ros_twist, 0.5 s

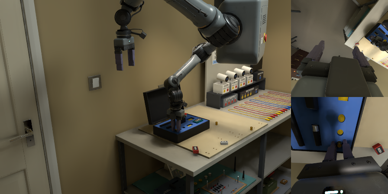R 375 -127 81, 0 0 -100, -99 12 0, 23. L 448 291 545, 0 0 -100, 0 -100 0, 94. Base. Camera -228 1445 803, 43 -85 -29, -90 -44 -4

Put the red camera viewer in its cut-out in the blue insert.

right_twist: {linear: {x: -0.060, y: 0.042, z: 0.045}, angular: {x: 0.00, y: 0.00, z: 0.21}}
right_gripper: {position: 0.044}
left_twist: {linear: {x: 0.000, y: 0.000, z: 0.000}, angular: {x: 0.00, y: 0.00, z: 0.00}}
left_gripper: {position: 0.094}
cmd_vel: {linear: {x: 0.000, y: 0.000}, angular: {z: 0.000}}
